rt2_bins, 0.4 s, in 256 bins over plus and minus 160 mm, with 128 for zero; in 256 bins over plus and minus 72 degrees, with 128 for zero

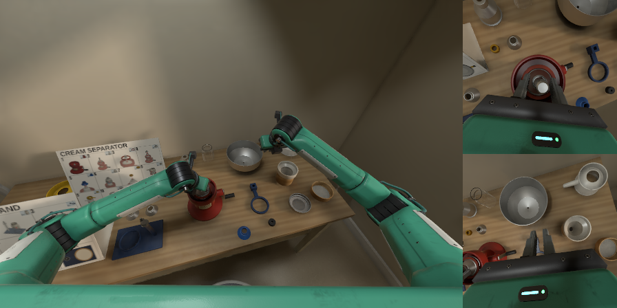R 657 -156 258, 48 8 -88, 16 -99 0, 13. L 528 131 165, 42 -13 -90, -28 -96 1, 42. Base. Camera 136 1 762, 70 0 -72, 1 -100 0

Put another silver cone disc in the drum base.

0 128 128 128 128 128 128 224 132 127 145 128 128 128 157 128 128 128
